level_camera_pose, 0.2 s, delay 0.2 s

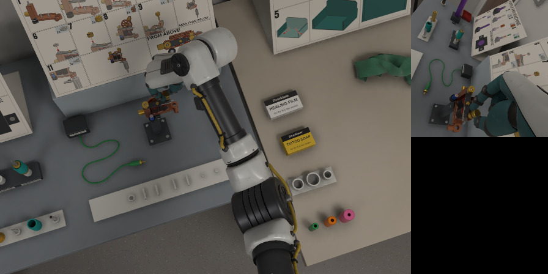R -90 1085 435, -1 100 -1, -100 -1 3, 0, tips 6 37 124, 23 53 125, 7 44 68, -10 42 61, -22 41 55. Base. Camera 1327, 0 96 29, 100 0 0
R478771359499600499400499503000t500500500i500500500m500500500r500500500l500500500 B500500500

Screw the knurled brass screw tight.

Rt511507497i496494497l500500501
